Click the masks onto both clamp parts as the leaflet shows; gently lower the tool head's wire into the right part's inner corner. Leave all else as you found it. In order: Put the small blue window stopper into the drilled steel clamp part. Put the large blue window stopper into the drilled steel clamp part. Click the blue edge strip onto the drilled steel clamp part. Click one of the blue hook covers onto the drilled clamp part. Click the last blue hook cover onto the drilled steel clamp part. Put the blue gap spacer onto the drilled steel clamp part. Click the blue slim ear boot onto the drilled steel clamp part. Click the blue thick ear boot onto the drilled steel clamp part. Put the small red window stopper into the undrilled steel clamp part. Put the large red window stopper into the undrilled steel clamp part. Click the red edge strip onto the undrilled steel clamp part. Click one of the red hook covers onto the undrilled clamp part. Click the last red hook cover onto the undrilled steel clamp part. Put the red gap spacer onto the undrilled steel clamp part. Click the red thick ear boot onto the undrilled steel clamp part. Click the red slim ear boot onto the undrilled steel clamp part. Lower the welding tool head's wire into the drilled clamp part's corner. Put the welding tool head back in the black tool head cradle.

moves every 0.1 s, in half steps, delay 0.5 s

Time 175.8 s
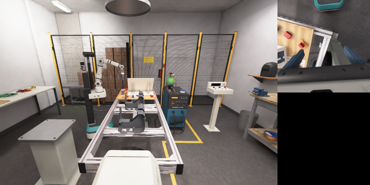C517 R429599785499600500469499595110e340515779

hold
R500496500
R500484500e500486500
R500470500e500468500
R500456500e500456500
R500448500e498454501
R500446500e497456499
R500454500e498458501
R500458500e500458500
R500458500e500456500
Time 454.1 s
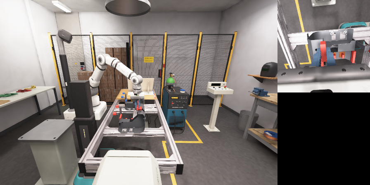C517 R493600469500600500400500504013e422503516

R500510500
R498510501
R498510501
R498510501
R498510501
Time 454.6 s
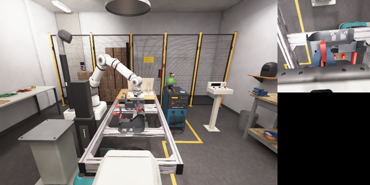C517 R493602469500600500400500505013e422504515

R498510501
R498510501
R498510501
R498512501
R498516501
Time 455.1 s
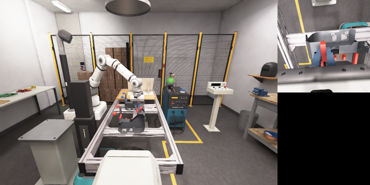C517 R493605469501600500400501505013e423504515

R498520501
R498524501
R496526502
R500500500
hold
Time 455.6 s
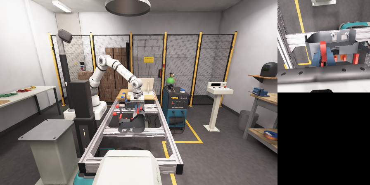C517 R493606469501600500400501505013e424505514

hold
hold
hold
hold
R498498501
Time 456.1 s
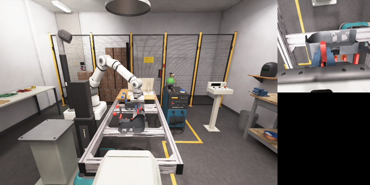C517 R494606469500600501400500505013e424505514

R496496502
hold
R496500502
hold
hold
R498498501500500500500
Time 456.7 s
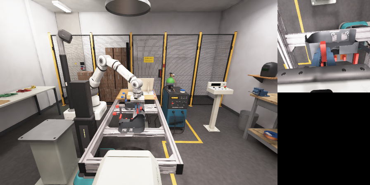C517 R494606469500600501400500505013e424505514

hold
hold
hold
R498498501500500500500
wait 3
R498500501500500500513
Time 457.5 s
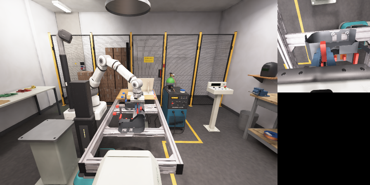C517 R494606469500600501400500505013e424505514

hold
hold
R500498500
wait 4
R498488501498500501500
R497472504497502499500
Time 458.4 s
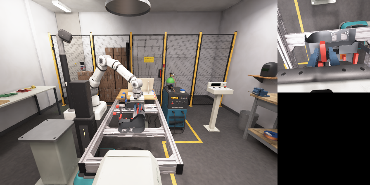C517 R493606469500600501400500505026e424505514

R497454512497508499500
R494446525498514496500
R491450537501524493500
R488462550502534490540
R488470554502538490540
R489474556502538490540
R489474556504538489540
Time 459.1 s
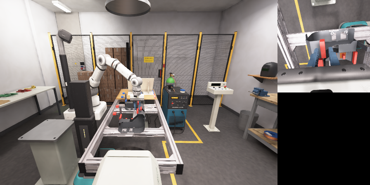C517 R493600471501600500400501508026e420501517

R488472559504538489540
R487472557504538489540
R488472559506536489540
R489472556506536489533
R489472556508538489500
